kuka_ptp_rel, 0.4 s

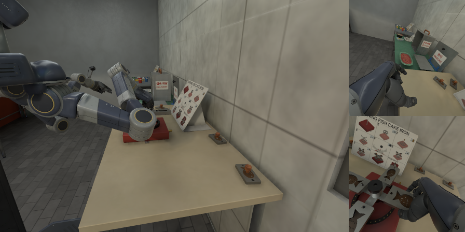R joints 51 74 -62 117 45 -111 93, 484 -238 177, 18 22 -96, 70 -72 -3, 34, tips 16 13 124, 15 78 125, 6 45 63, -10 43 56, -22 42 51. L joints 10 39 -2 102 3 -78 66, 636 244 200, 66 -49 -58, -60 -80 0, 48, tips 14 -4 124, 15 -90 126, 6 -44 74, -10 -40 66, -21 -39 59. Torso joints 489. Base. Camera -161 -855 443, 79 52 -33, 56 -83 0

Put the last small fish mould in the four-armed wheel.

R: PTP_REL {A1 1.42, A2 2.15, A3 -4.46, A4 0.67, A5 0.34, A6 2.74, A7 2.71}
R: GRIP(18.7)
L: PTP_REL {A1 -0.01, A2 0.24, A3 0.00, A4 -0.02, A5 -0.01, A6 -0.23, A7 0.02}
SET_torso({t1 -1.5})
